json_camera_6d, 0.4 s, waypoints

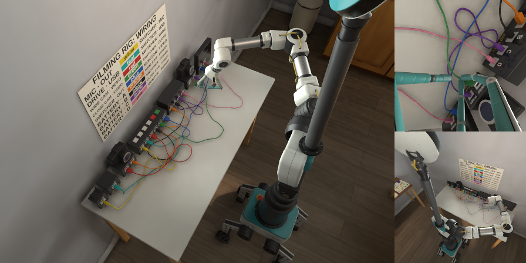R 29 -258 1709, -33 34 88, -82 -57 -8, 17, tips 0 -29 167, 5 5 198, -6 7 200. Base. Camera 1367, 0 -53 -85
{"arm": {"position": [0.029, -0.258, 1.709], "rotation": [-0.477, 0.747, -0.463, -0.816, -0.573, -0.084], "gripper": 0.017, "thumb": [0.000, -0.029, 0.167], "index": [0.005, 0.005, 0.198], "middle": [-0.006, 0.007, 0.200]}, "base": [0.000, 0.000, 0.000]}

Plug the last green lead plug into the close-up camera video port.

{"arm": {"position": [0.026, -0.259, 1.712], "rotation": [-0.473, 0.747, -0.468, -0.814, -0.573, -0.093], "gripper": 0.030, "thumb": [0.000, -0.029, 0.167], "index": [-0.018, 0.005, 0.189], "middle": [0.015, 0.000, 0.191]}, "base": [0.000, 0.000, 0.000]}
